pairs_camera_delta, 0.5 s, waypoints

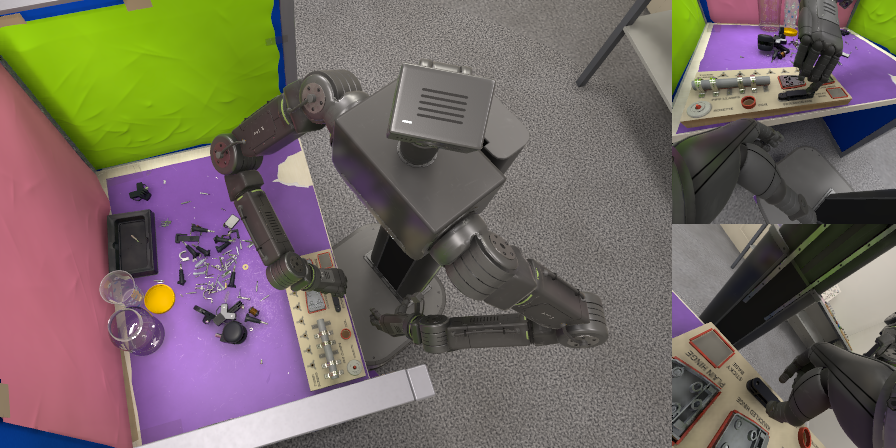R -6 164 1356, 8 53 84, 97 -25 6, 16, tips 13 20 104, 13 59 105, 5 36 62, -9 34 55, -18 33 50. L 139 206 1368, 5 -37 93, 89 -40 -21, 81, tips 13 10 103, 18 -89 104, 3 -90 105, -11 -90 102, -24 -88 86. Base. Camera 1385, 4 -36 -93

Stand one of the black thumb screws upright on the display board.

R: position x=-61 y=+58 z=-42 rotation rx=-1.2 ry=-0.1 rz=+26.9 grip=-1 thumb thumb_x=+0 thumb_y=+0 thumb_z=+0 middle middle_x=+0 middle_y=+0 middle_z=+0 ring ring_x=+0 ring_y=+0 ring_z=+0 little little_x=+0 little_y=+0 little_z=+0 | L: position x=+0 y=+0 z=+0 | base forward=+0 left=+0 turn_left=+0.0
